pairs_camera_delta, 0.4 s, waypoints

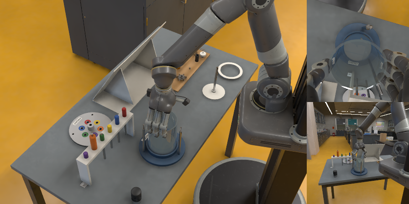R 37 74 1651, 0 69 72, -37 67 -64, 114, tips 0 -69 176, 30 61 178, 0 68 178, -30 60 178. Base. Camera 1431, 0 -69 -73

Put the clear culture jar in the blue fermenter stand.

position x=+0 y=+14 z=+14 rotation rx=+0.4 ry=-0.1 rz=+0.5 grip=-15 thumb thumb_x=+0 thumb_y=+22 thumb_z=+0 index index_x=+0 index_y=-14 index_z=+0 middle middle_x=+0 middle_y=-12 middle_z=+1 ring ring_x=+0 ring_y=-14 ring_z=+0 | base forward=+0 left=+0 turn_left=-0.1
